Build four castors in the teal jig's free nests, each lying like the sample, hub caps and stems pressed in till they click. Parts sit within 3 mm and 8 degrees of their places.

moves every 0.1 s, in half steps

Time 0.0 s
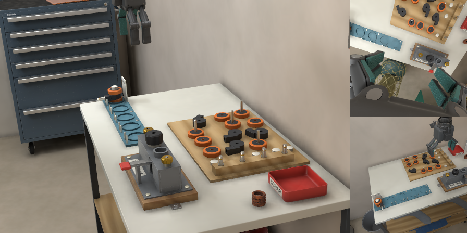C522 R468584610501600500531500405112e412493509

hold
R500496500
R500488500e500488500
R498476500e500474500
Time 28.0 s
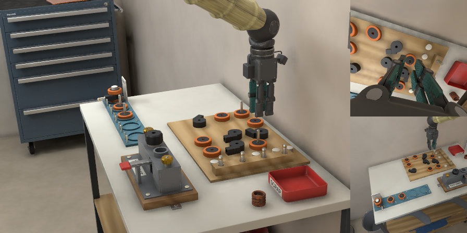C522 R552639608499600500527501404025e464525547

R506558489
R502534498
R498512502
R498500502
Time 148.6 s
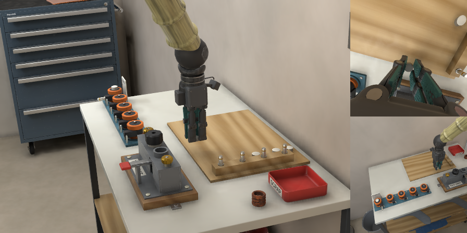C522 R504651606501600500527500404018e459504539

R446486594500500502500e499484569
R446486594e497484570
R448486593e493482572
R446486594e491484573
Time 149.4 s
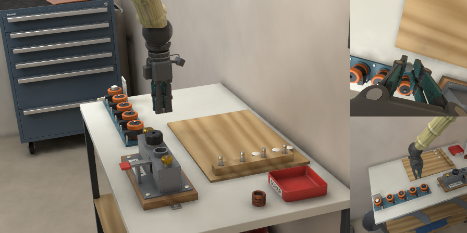C522 R481645647500600500527500404018e455497572

R448488593e483496570
R446486594e481496571
R448486591e479498571
R448486593e478498567
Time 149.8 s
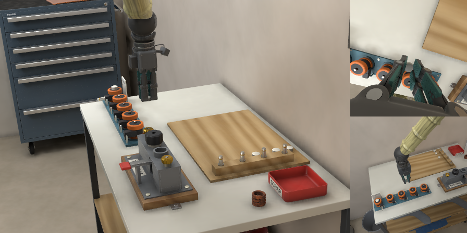C522 R470642668500600500527500404018e451496587

R446488594e476502568
R446486594e474502568
R450486591e473504564
R452488582e475506560
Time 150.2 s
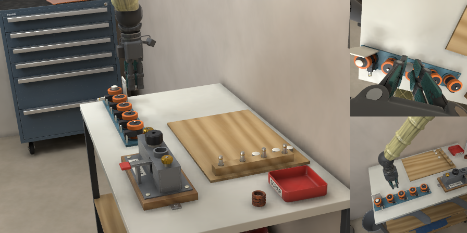C522 R459639688500600500527500404018e445497603

R458492571e477508551
R471504552e485512537
R482516532
R491518516
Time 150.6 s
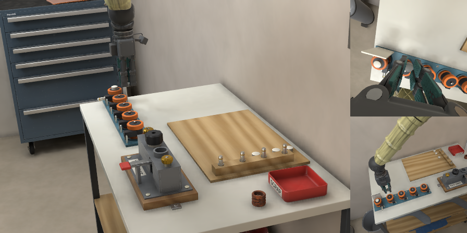C522 R453641698500600500527500404018e442500612

R497514505
R500508500
R500504498
hold
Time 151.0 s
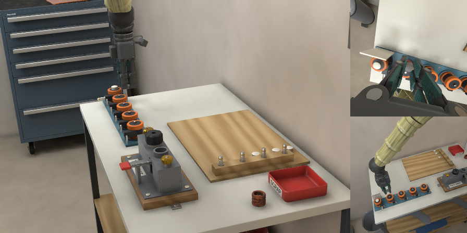C522 R453643698500600500527500404018e442501613

R500502500
hold
hold
hold
R485502495
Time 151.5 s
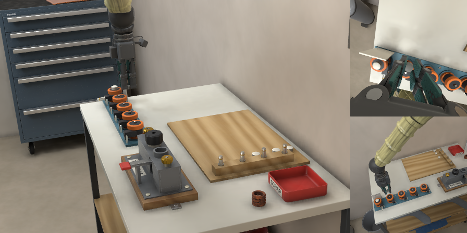C522 R453643698500600500527500404018e442502613

R470504491
R466506490
R470506491
R483510495e498500502
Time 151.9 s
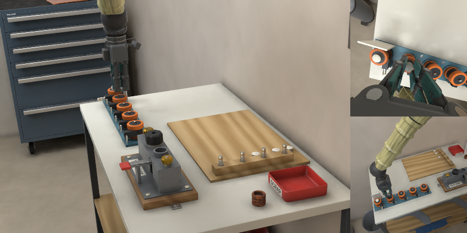C522 R446644696500600500527500404018e439499615

R491512498e502508502
R498514498e502510502
R498512500e501508504
R498512500e503510504
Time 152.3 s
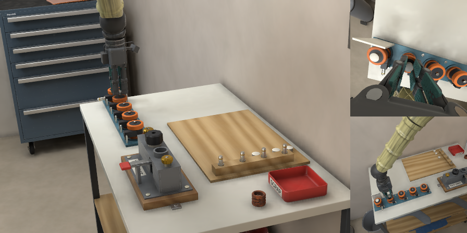C522 R445647696500600500527500404018e440501616

R498514500
R500510500
hold
hold
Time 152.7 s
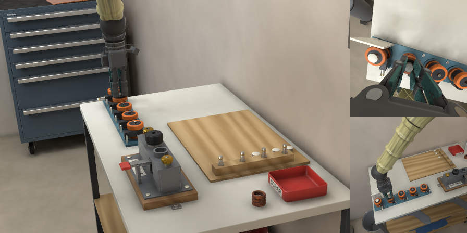C522 R445649696500600500527500404018e440502616

hold
R500508500
R500514500
R500520500
R500526500
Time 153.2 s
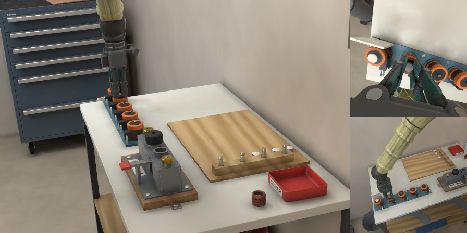C522 R445649696500600500527500404018e440502617

R500528500
R500528500
R500528500
hold
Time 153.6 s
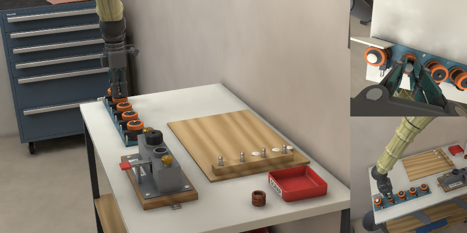C522 R445649696500600500527500404018e440502617

hold
hold
hold
R502512500
R502500500
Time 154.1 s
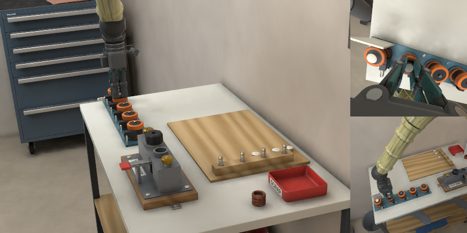C522 R445650696500600500527500404018e440502617

R500496500
R500494500
R500492500
hold
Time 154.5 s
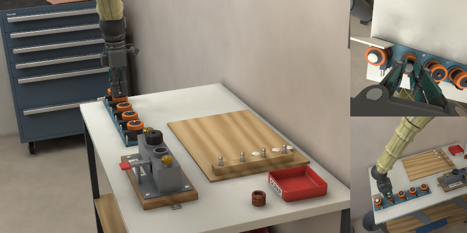C522 R445649696500600500527500404018e439501617

hold
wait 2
R500502500
R500506500
hold
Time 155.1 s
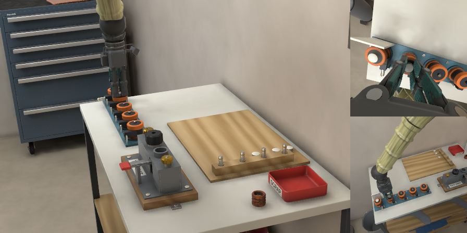C522 R445649696500600500527500404018e440502617

hold
hold
hold
hold
R500500500500500500514
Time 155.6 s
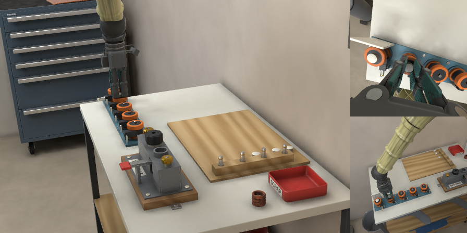C522 R445650696500600500527500404018e440502617

hold
hold
hold
hold
hold
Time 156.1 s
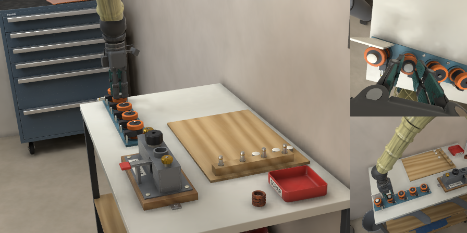C522 R445650696500600500527500404032e440502617

R502482500
R503466495e501478484
R514468485e507478472
R523482471e514490469
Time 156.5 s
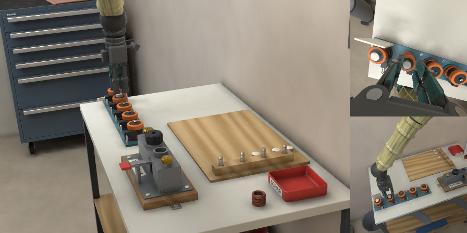C522 R447644694500600500527500404032e440499614

R544492455e522492455
R558500442e528498446
R568504430e533502437
R573504423e534504431
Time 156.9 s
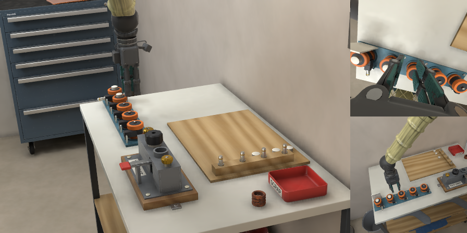C522 R459644682500600500527500404032e446498602

R573502423e531504429
R575502421e529506429
R575504421e527508430
R575504423e525510430
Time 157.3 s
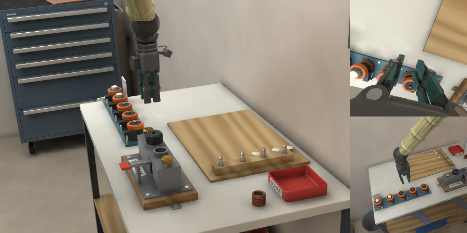C522 R475644665500600500527500404032e452499586

R573504425e524512430
R575504423e521514429
R575502423e518514432
R577502422e516516432
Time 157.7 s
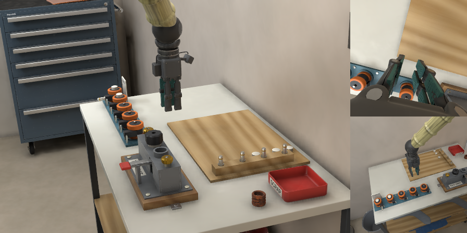C522 R491645648499600500527500404032e457503571

R575502423e514518434
R571504424e512520437
R573502423e511520439
R575502423e509522441
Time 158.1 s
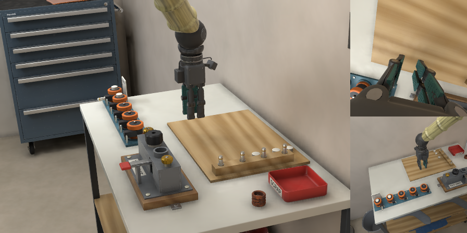C522 R507646631499600500527500404032e460507556

R575502423e508524446
R575504423e506526448
R573504425e505528452
R575502425e506532454
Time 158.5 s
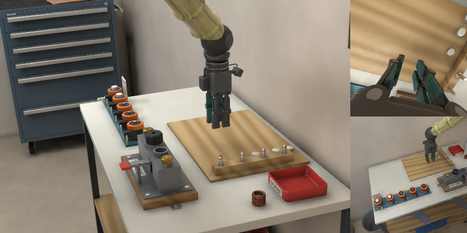C522 R524646613499600500527501404032e462513544

R573502425e505532460
R571502425e503532463
R565502433e503530471
R554504443e503526481
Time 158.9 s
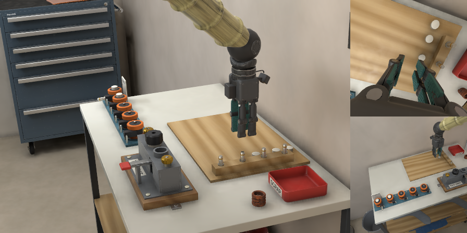C522 R539647597499600500527501404032e463521536

R538512462e502524489
R519520480e503524495
R507518493
R502508500
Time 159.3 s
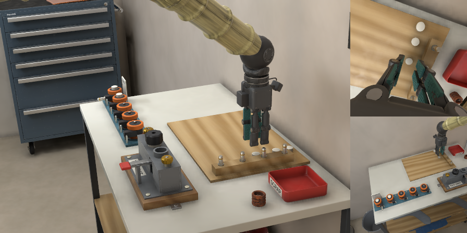C522 R545650591499600500527501404032e463526535

hold
R498500502
hold
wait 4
R498498502
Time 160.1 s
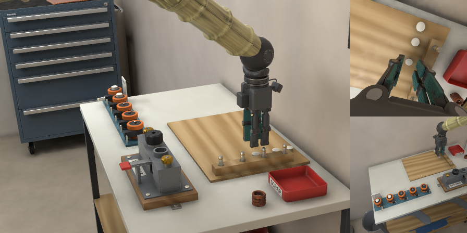C522 R545651591500600500527500404032e463526535

hold
hold
hold
R498516500
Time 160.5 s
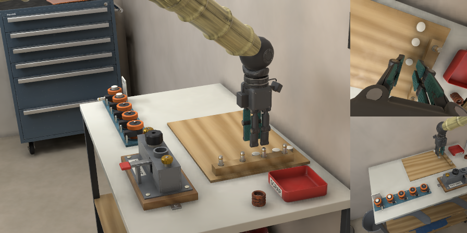C522 R545651592500600500527500404032e463526535

R498534498
R500540498
R502532500500502498500
R498524500
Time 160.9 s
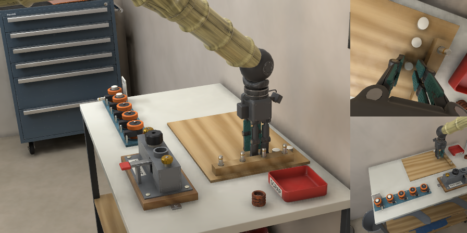C522 R545659591500600500527500404032e464531537

R498514500
hold
hold
R498500500500500500468
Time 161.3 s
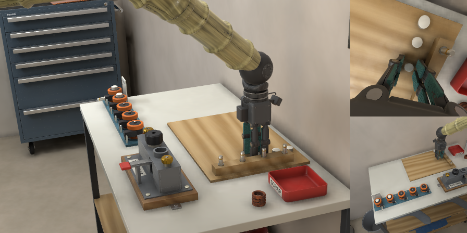C522 R545660591500600500526500404031e464532538

hold
hold
R500498502
hold
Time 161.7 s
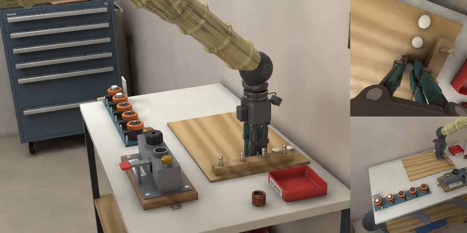C522 R545660591500600500527500404018e464532538

hold
hold
R498480500
R495464505
R485462515e496474491
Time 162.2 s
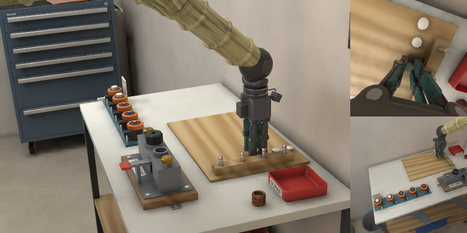C522 R545656592500600500526500404018e464529537

R470476526e495474497
R455484543e496468509
R442486560
R430486570
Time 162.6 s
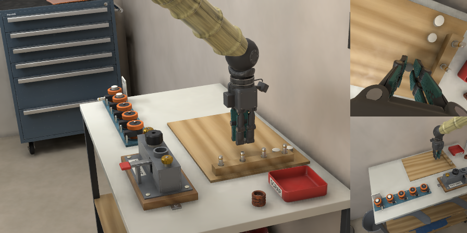C522 R536653601500600500526500404018e463522539

R425482575
R421484578e493460538
R423486576e493466538
R423486576e492466544
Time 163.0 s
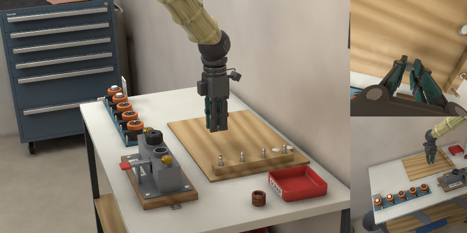C522 R519649617501600500526500404018e462513548

R423484576
R421484578
R421484578e488470555
R425484575e488474553
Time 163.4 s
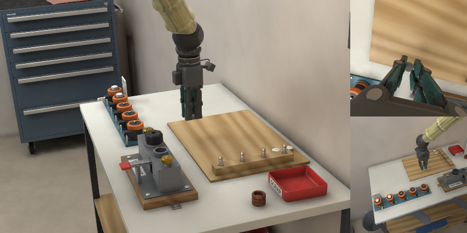C522 R502646634501600500527499404018e459505560

R423486576e484474558
R423486576
R425484575
R425484575e479478561
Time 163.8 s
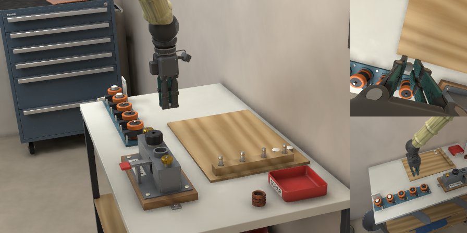C522 R485643651501600500526500404018e455498575

R423486576e479482561
R423486576e475482564
R424486573e473482564
R427486569e474484558
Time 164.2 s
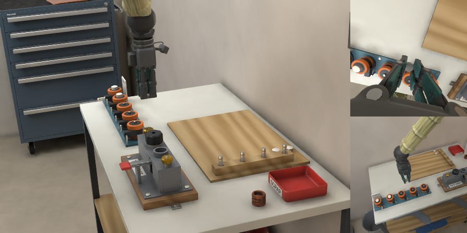C522 R468640667500600499526499404018e449494589

R438488561
R457502543
R473516528
R486520513
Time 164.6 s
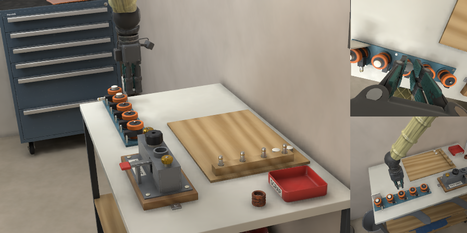C522 R458640677500600499526499404018e445493599

R497514505
R500508500
hold
R500502500
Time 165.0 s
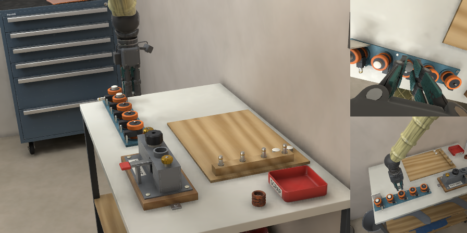C522 R458643678500600500526500404018e445495600

R500502500
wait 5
R500500500
hold
hold
R500500500
hold
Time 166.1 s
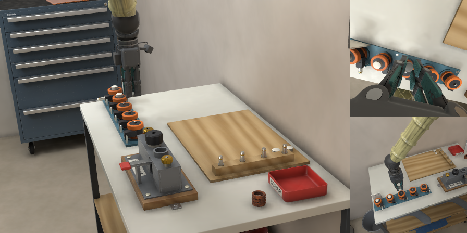C522 R458643678500600500527500404018e445495601

hold
R485502495
R470506491
R468506490e493492505
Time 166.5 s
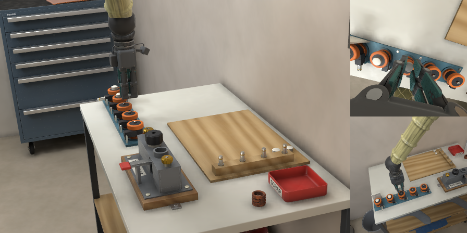C522 R454644676500600500527500404018e444494602

R472506491500498500500
R483510495
R491512498
R498512500
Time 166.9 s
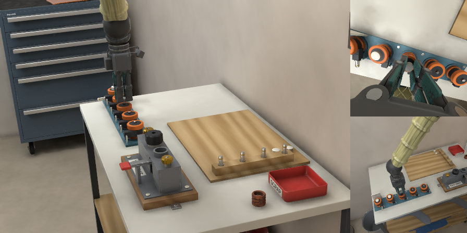C522 R451646675500600500527500404018e444493603

R498512500
R500514500
R500514500
hold
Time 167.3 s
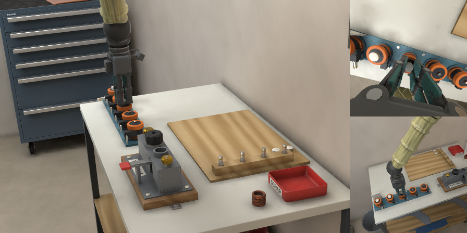C522 R451649675500600500527500404018e444495604

R500508500
hold
hold
R500508500
R500514500
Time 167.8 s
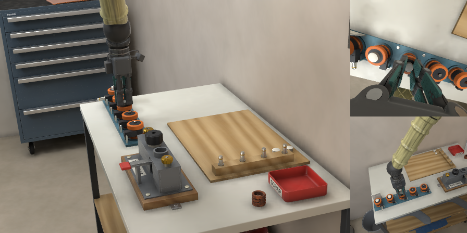C522 R451649675500600500527500404018e444496605

R500520500
R500526500
R500528500
R500528498
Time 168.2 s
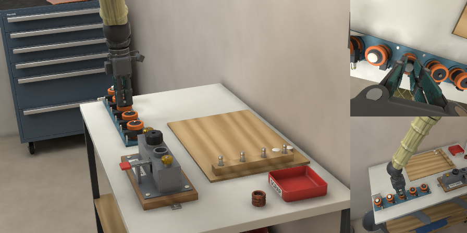C522 R451649676501600500527500404018e444496605

R500528498
hold
hold
hold
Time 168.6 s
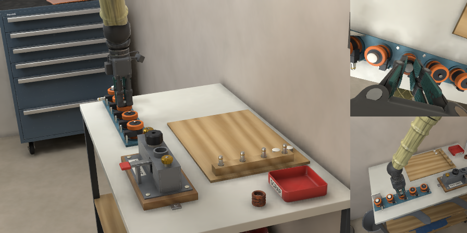C522 R451650675501600500527500404018e444496605

R500512500
R500500500
R500496500
R500494498e504500491
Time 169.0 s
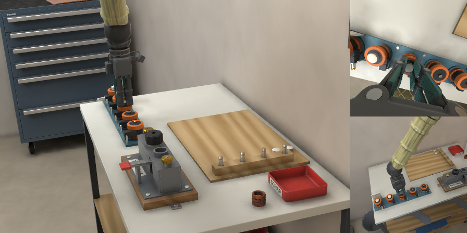C522 R451650676500600500527500404018e443496605

R498494498e504498491
hold
hold
hold
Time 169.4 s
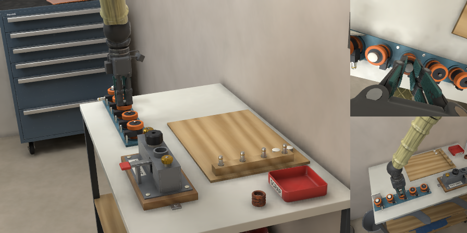C522 R451649675500600500527500404018e444496604

R500498500
hold
hold
hold
R500502500
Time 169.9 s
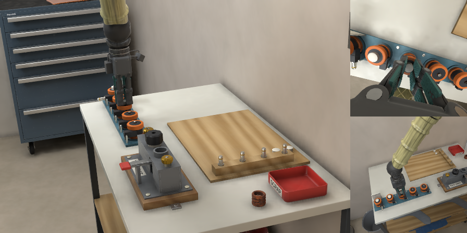C522 R451649675500600500527500404018e444496604

R498506500
hold
R500502500
hold
hold
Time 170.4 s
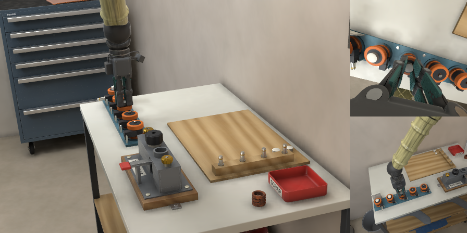C522 R451650675500600500527500404018e444496604

R500500500500500500514
hold
hold
hold
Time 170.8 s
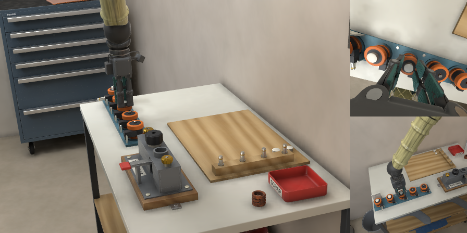C522 R451650675500600500527500404032e444496604

hold
hold
R500482500
R504466497
R514468489
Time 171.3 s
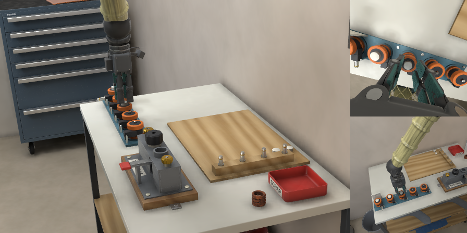C522 R451645675500600500527500404032e444493603

R527480481
R543494469
R556500461e527512448
R568502451
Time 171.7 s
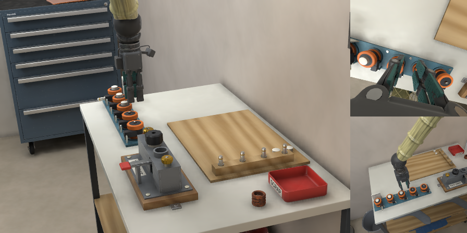C522 R461644668500600500527500404032e447493595

R580504440
R584504437e530520431
R584502439e529522429
R582504440
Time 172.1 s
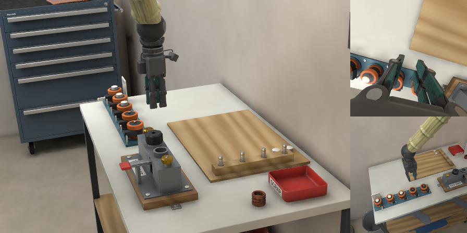C522 R478644656500600500527500404032e454498579

R582502440
R582502440
R582504440e519528439
R584504439e519534439
